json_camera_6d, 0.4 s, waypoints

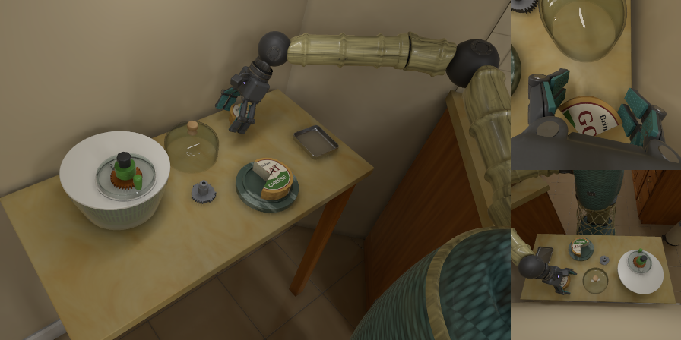R -71 -148 1146, -52 70 49, -42 -71 57, 92. Camera 1621, 14 -67 -73
{"arm": {"position": [-0.071, -0.148, 1.146], "rotation": [-0.746, -0.088, -0.660, -0.417, -0.711, 0.566], "gripper": 0.092}}

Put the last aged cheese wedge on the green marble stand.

{"arm": {"position": [-0.051, -0.126, 1.066], "rotation": [-0.782, -0.155, -0.604, -0.321, -0.731, 0.602], "gripper": 0.087}}
